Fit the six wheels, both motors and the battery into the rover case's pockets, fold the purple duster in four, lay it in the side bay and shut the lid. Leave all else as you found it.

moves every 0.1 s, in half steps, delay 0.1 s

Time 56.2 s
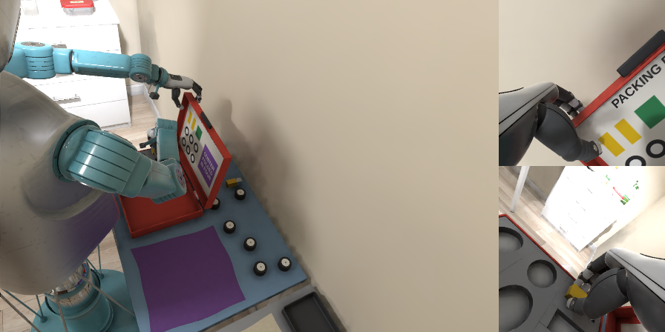C546 R441733484500600501452499588019t515530625i521564626m505564626e468674394 L472679496527595515416531456050t515486624i521421625m504421625e368634462

Rt500497500i500502500m500502500
Rt500496500i500502500m500502500
Ri500502500
Rt500497500
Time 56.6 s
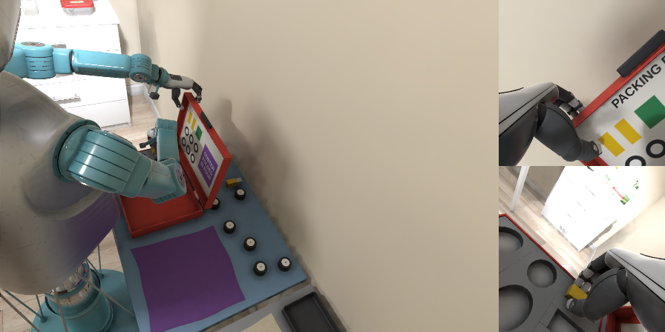C546 R441733484501600501452500588023t515528624i521566625m505566626e468674394 L472679496527595514416530456050t515486624i521421625m504421625e368634462

Rt500497500i500502500
R500500500t500496500i500503499m500503499
R500482500t500490500i500510499m500508500
R502466497t500483500i500514500m500514500
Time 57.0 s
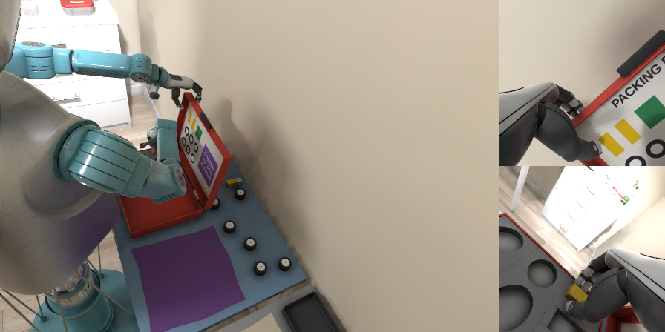C546 R441733484501600501452500588029t515524624i521568625m505568625e468674394 L472679496527595514416530456050t515486624i521421625m504421625e368634462

R508464484499500502500t500489500
R517476468t500495500
R528482444498498503500
R539482425498496503500t500501500
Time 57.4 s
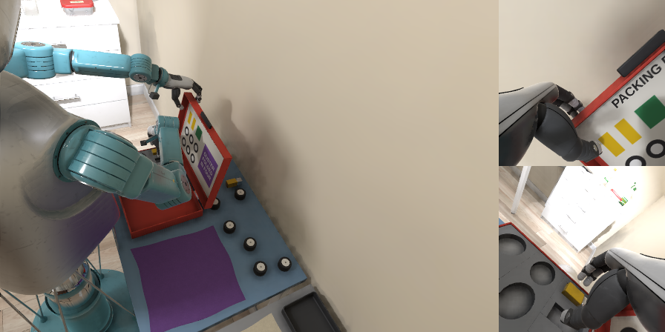C546 R443726479500600500452499588054t515511624i521581625m505581625e472675390 L472679496527595514416531456050t515486624i521421625m504421625e368634463

R545482412497496505500
R547484409497498505500
R548486407497498505500
R550486408497496505500
